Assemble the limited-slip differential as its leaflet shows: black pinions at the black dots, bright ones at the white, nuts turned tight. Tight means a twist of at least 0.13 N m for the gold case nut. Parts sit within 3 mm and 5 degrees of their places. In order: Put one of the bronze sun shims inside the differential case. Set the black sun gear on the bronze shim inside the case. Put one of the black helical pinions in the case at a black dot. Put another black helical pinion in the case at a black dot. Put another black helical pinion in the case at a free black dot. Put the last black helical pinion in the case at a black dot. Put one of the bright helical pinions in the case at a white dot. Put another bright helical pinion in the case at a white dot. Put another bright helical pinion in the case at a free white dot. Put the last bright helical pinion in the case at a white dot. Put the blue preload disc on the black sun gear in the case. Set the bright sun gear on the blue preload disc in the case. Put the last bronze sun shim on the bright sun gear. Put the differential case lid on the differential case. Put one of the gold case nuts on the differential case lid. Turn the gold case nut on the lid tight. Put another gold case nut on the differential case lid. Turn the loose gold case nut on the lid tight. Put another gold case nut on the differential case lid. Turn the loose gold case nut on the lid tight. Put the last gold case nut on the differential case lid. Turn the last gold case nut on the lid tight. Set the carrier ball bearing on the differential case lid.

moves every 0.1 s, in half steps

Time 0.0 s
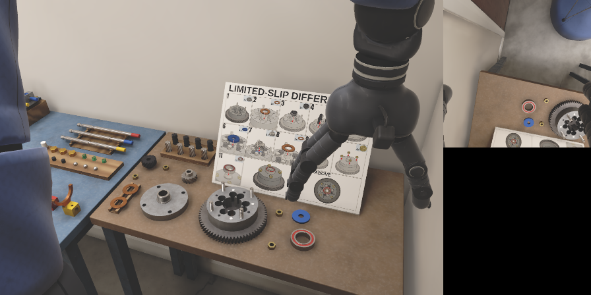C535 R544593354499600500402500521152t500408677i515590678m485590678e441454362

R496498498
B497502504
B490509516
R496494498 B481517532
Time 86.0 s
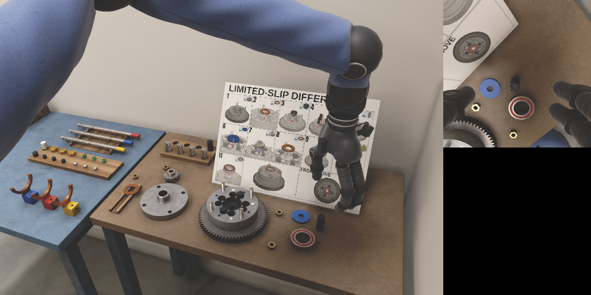C535 R556647414500600500536500407089t500438677i515550678m485550678e452519397

Rt500509500i500488500m500488500
Rt500509500i500488500m500488500
Rt500510500i500488500m500488500
Rt500511500i500488500m500488500
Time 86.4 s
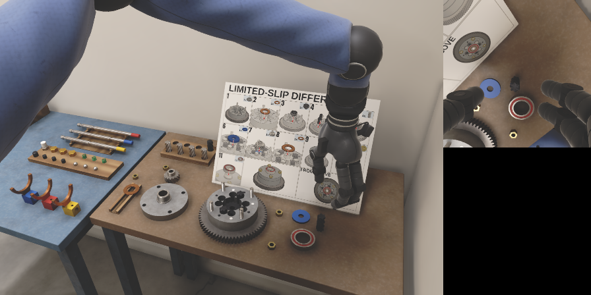C535 R556647414500600500536500407064t500449677i515536678m485536678e452519397

Rt500512500i500488500m500488500
Rt500512500i500488500m500489500
Rt500512500i500495500m500495500
Rt500512500i500495500m500495500
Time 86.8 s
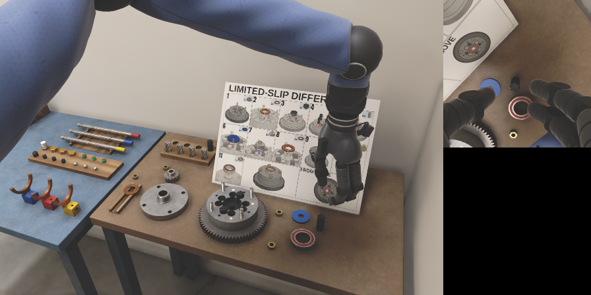C535 R556647414500600500536500407037t500463677i515523678m485523678e452519397

Rt500513500
Rt500501499
Rt500503499i500496499m500496499
Rt500504500i500499500m500500499
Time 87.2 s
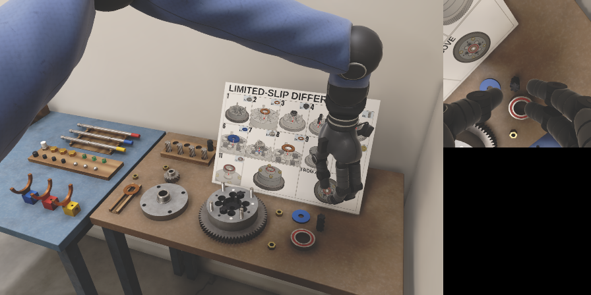C535 R556647414500600500536500407027t500471676i515521678m485520678e452519397

R498498498t500505499i500498499m500498499
Rt500506499i500497499m500497499
R498500496t500500501i500501500m500501501
R498500496t500500501i500501500m500501500
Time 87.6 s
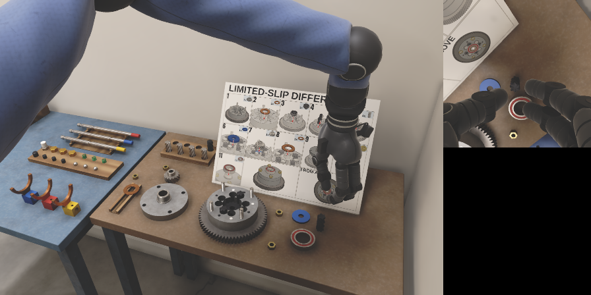C535 R555647414500600500536500407020t500477676i515519677m485519677e452519398

R496500498t500500501i500503501m500503501
R496500498
R496502498
R498502496
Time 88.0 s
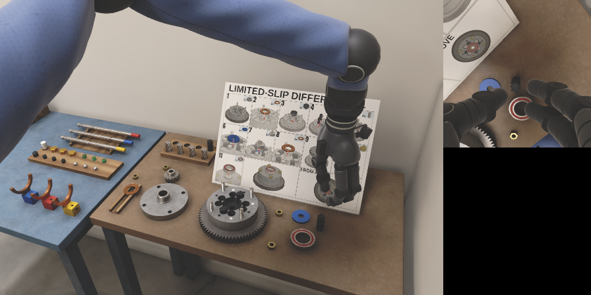C535 R555649414500600500536500407021t500477677i515521678m485521678e452520398

R498504498500498500500
R496504498
R494504499
R494504499
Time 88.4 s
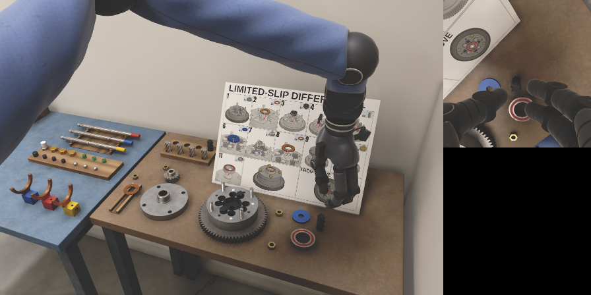C535 R554650414500600500537500407021t500477677i515521678m485521678e452521399

R496506496
R496506496500498500500
R496506498
R494508499
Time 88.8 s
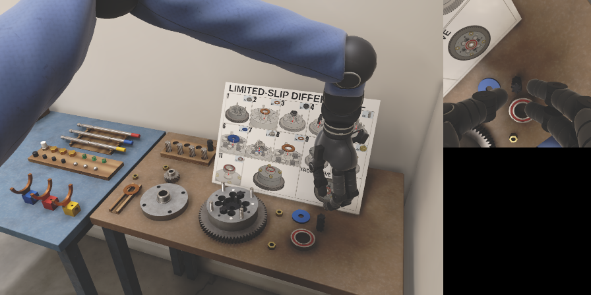C535 R554652415500600500538500407021t500477677i515521678m485521678e452522399

R494508499
R494508497500498500500
R494506497
R496506496
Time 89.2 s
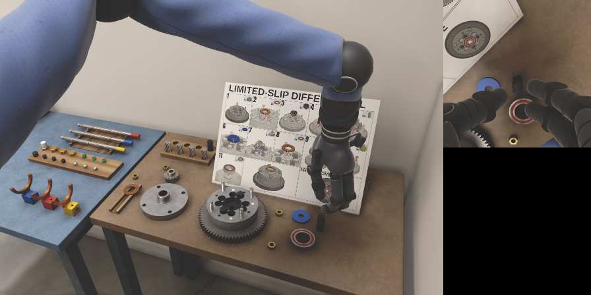C535 R553654415500600500539500408021t500477677i515521678m485521678e451524400

R496506498502498498500
R496506498
R494504499
R496504498
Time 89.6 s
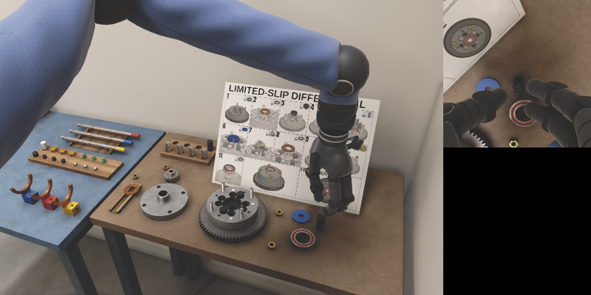C535 R552656415500600500539500408021t500477677i515521678m485521678e450525401

R498504498
R498504498500498500500
R496502496
R496502496
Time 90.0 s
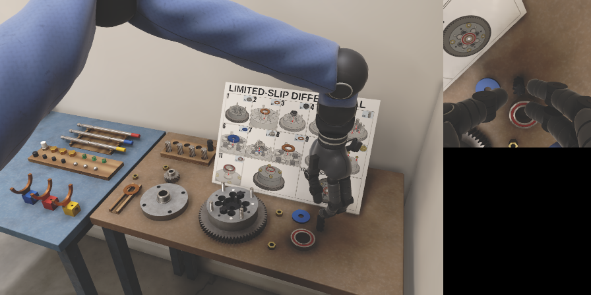C535 R552658415500600500540500408021t500477677i515521678m485521678e450526401

R496500498
R496500498
R498500498
R498500498e518506496
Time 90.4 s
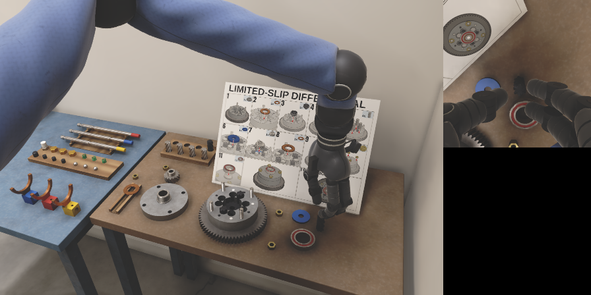C535 R552659415500600500540500408021t500477677i515521678m485521678e450527402

hold
hold
R498498496
hold
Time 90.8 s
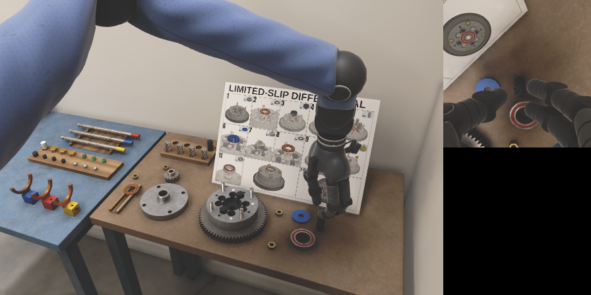C535 R552659415500600500540500408021t500477677i515521678m485521678e450526401

hold
hold
R498514498
R498532498
R500538498
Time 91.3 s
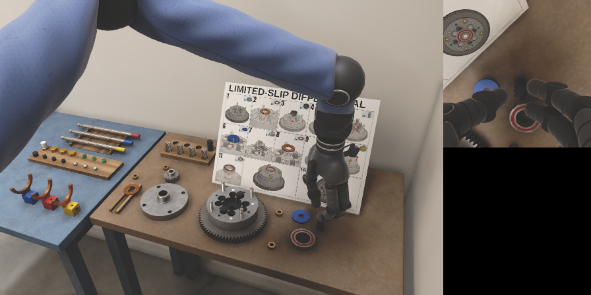C535 R551661415500600500540500408021t500477677i515521678m485521678e451528402

R500530498
R498516498
hold
hold
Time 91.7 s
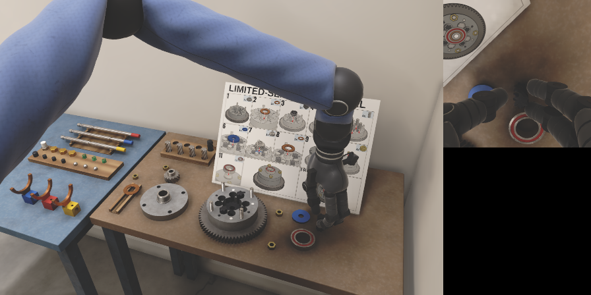C535 R552668415500600500540500408021t500477677i515521678m485521678e451531403

hold
hold
hold
Rt500505500i500495500m500495500
hold
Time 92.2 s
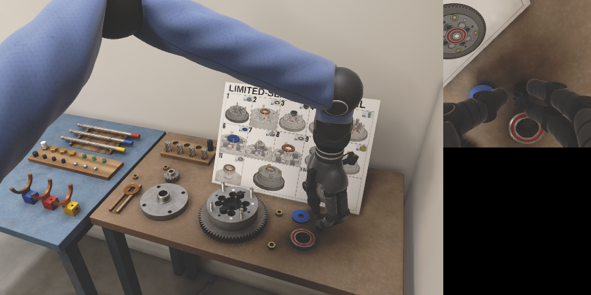C535 R552667415500600500540500408017t500479677i515519678m485519678e451531403

Rt500505500i500495500m500495500
Rt500505500i500494500m500495500
Rt500505500i500495500m500499500
Rt500500499i500494500
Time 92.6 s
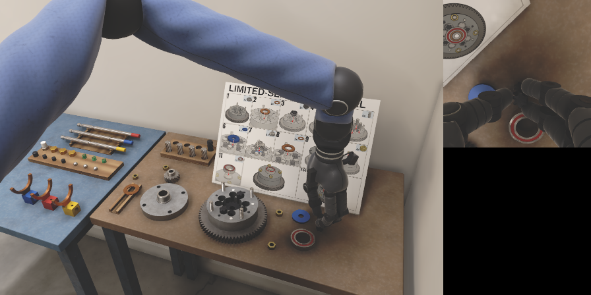C535 R552667415500600500540500408010t500483677i515514679m485517679e451531403

Rt500499499i500494499
Ri500493499
Rt500505499i500498499m500497499
Rt500510498i500498499m500494498
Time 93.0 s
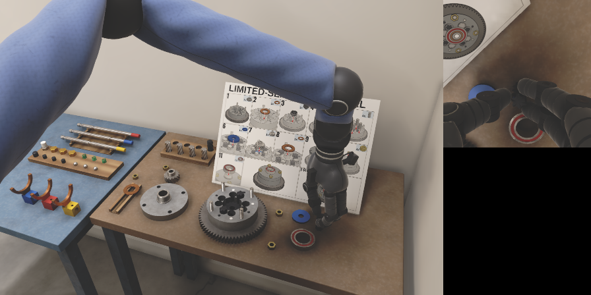C535 R552667415500600500540500408008t500483677i515510678m485517679e451531403

Rt500513496i500497498m500491497
Rt500509497m500492497
Rt500506497i500497498
hold
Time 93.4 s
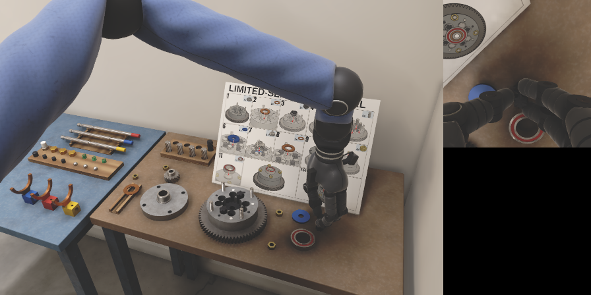C535 R552667415500600500540500408006t500485677i515510678m485517679e451531403

R500490496
R500480496i500498499
R498460498500498500500
R496436498
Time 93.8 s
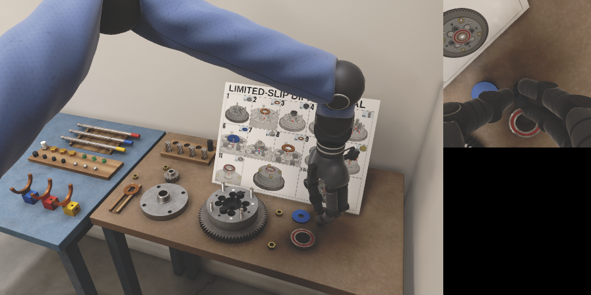C535 R552662415500600500541500409006t500485676i515510677m485517679e451529402

R470426505500494500500
R428428518500490502500t500508497i500497499m500491497e442458502
R390444528500488500500t500509497i500496499m500490497e411462512
R375460534498490500500m500490496e397472515
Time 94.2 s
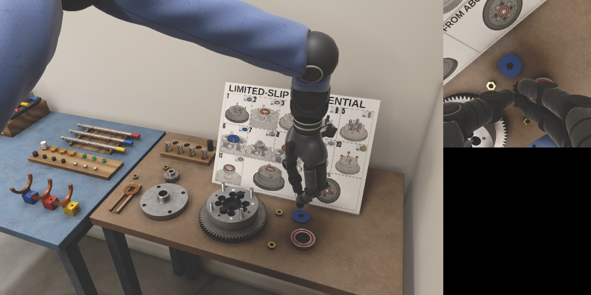C535 R536650419501600501547500412006t500485676i515510678m485517679e437519403

R369470535498490500500m500489496e393482516
R369474535498488502500e393486512
R371476535500488502500t500509496i500496498e394486506
R369478535500488502500e393488500
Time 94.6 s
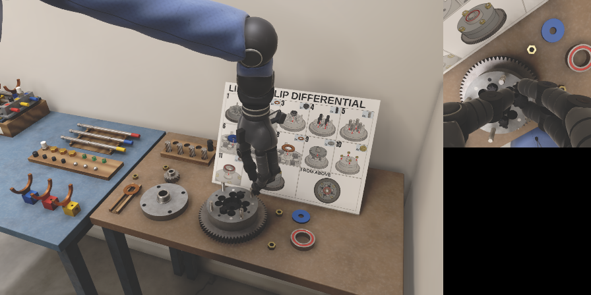C535 R509645427500600501554500416006t500485676i515510678m485517679e411514405

R377494532498488500500e403498501
R398518526498488500500
R432536518500490502500
R467540508500492502500
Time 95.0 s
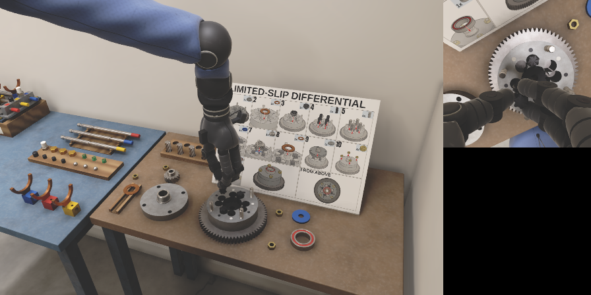C535 R490650432500600500560500420006t500485676i515510677m485517679e393516405

R490528501
hold
R498498496
hold
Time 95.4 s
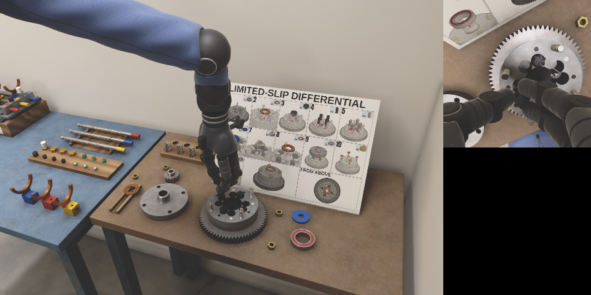C535 R489653433500600500561500421006t500485676i515510677m485517679e392518407

hold
hold
hold
R500500500496500498500
R500504502492500497500
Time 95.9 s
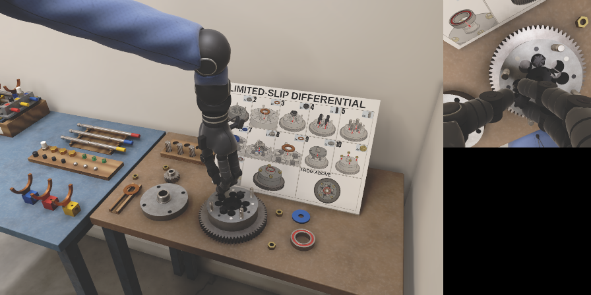C535 R489653433500600500561500421006t500485676i515510677m485517679e392519407

R498506502
R498504498
R500504496
R500506496
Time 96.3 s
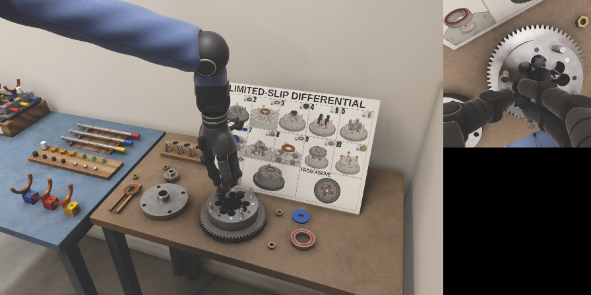C535 R490655433501600496561496421006t500485676i515510677m485517679e392521408

R498508498
R498508498
R498506498
R498506498i500497499m500488495
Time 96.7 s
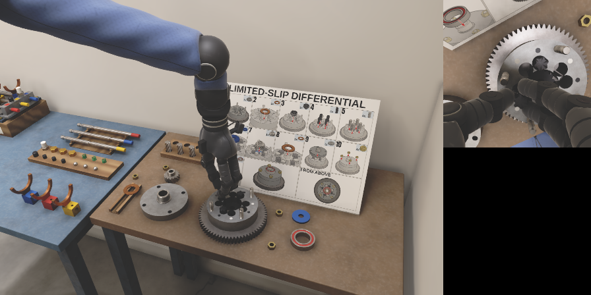C535 R490657433501600496561496421006t500485676i515510677m485517679e392523408

R498506498
R500506496
R500506496
R498508498
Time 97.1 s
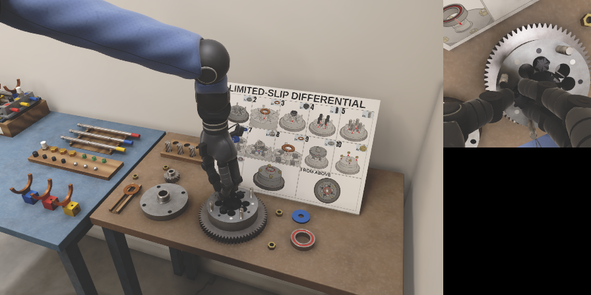C535 R490659433501600496561496421006t500485676i515510678m485517678e392524409

R498508498
R498506498
hold
hold
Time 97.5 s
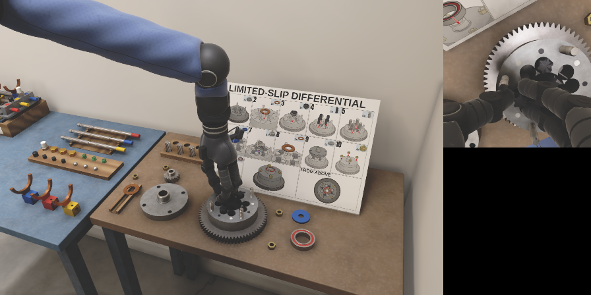C535 R489661433501600496561496421006t500485676i515510678m485517678e392526410

R500496496
hold
Rt500507498i500498500m500491497
Rt500502499i500499500m500497499
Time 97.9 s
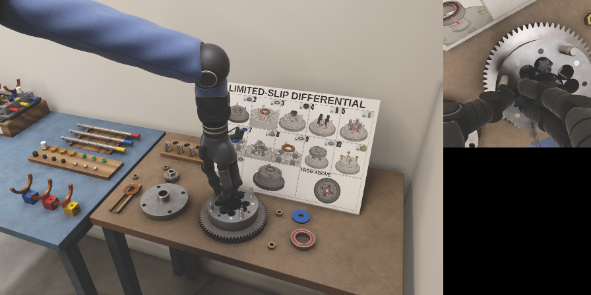C535 R490661433501600496561496421006t500485676i515510678m485517678e392526410

Rt500499500i500501500m500501500
Rt500498500i500502500m500502500
Rt500497500i500504500m500503500
Rt500496500i500505500m500504500
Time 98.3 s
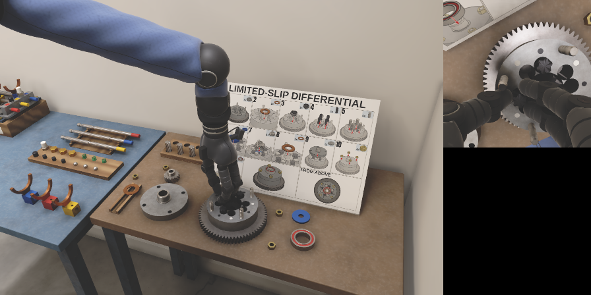C535 R490661433501600496561496421011t500482677i515512678m485519679e392526410

Rt500495500i500509500
Rm500501499
hold
hold
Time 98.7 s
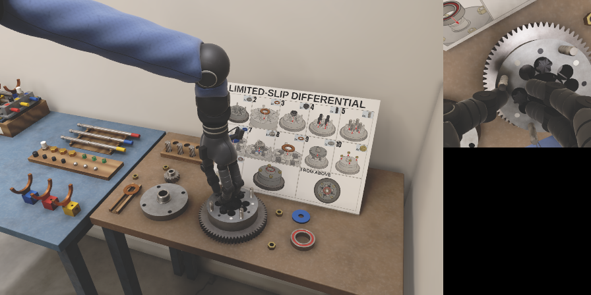C535 R490661433501600496561496421021t500478677i515520678m485521678e392526410

hold
R498486498
R498470498500498500500
R494450499502488500500e501476490
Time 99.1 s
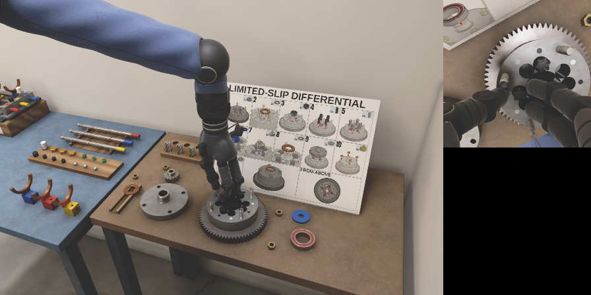C535 R489658433501600496562496422021t500478677i515521678m485521678e392524409

R482442498502474502500e485472488
R442460500500456500500e449494492
R402490505500444500500e411516494
R376512510500438500500e392530492
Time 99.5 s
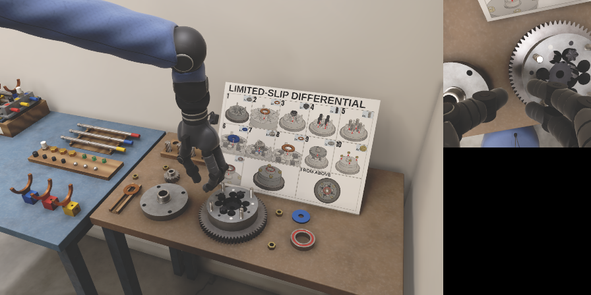C535 R475652434502600498585497447021t500478677i515521678m485521678e379521406

R373518512500436500500e392534488
R380520522500426502500e398538487
R394520540500414502500e418544491
R442516571500410502500e471546507
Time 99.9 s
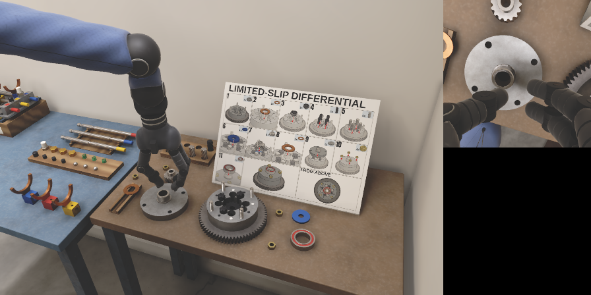C535 R452657441503600499600497500021t500478677i515521678m485521678e357528403

R493510597500410502500e529544525
R535504613500416502500
R557498614502430502500
R565494613502454502500
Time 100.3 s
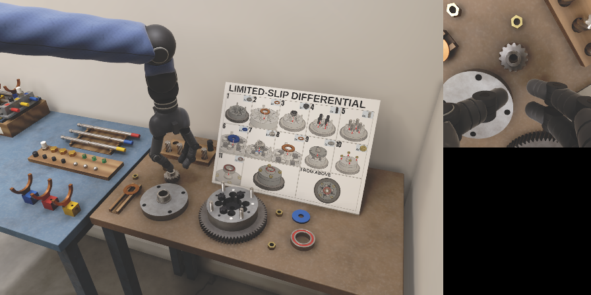C535 R459659465502600499584499554021t500477677i515521678m485521678e366537408

R565494613502478502500e625526534
R565494613502492502500e638520529
R565494612
R562492602
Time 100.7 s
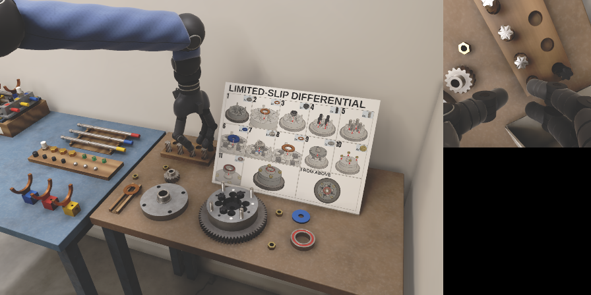C535 R472659489501600498580500560021t500477677i515521678m485521678e391541414

R552494587504502502500
R539492562
R526492537
R512492517
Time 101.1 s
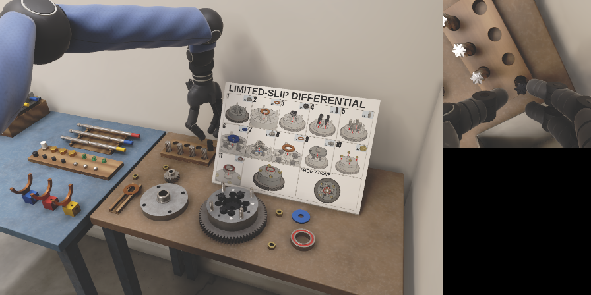C535 R478658500500600499580501559021t500477677i515521678m485521678e410545416

R502494504
hold
hold
R500516498
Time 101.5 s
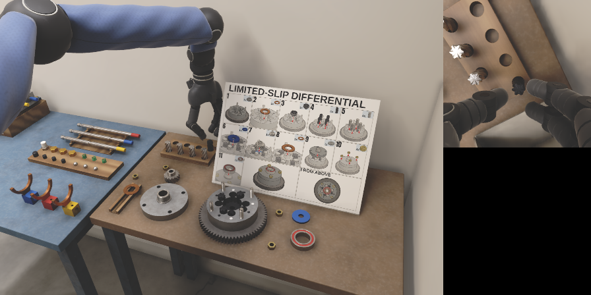C535 R479658501500600500581500559021t500477677i515521678m485521678e411546415

R500534498
R498540496
R498530496
R498516496
